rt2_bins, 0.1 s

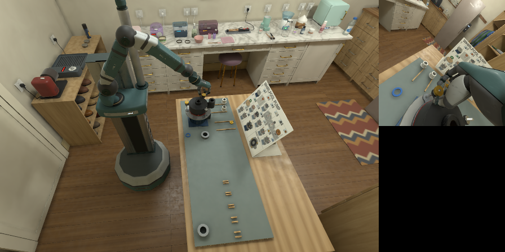R 49 587 1073, 0 1 -100, 1 100 1, 17, tips 10 24 125, 21 67 126, 6 45 69. Base. Camera 985 396 1921, -62 6 -78, 10 99 0

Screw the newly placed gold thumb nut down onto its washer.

0 128 128 128 128 128 128 238 128 130 128 128 127 128 128 128 128 128 128 128
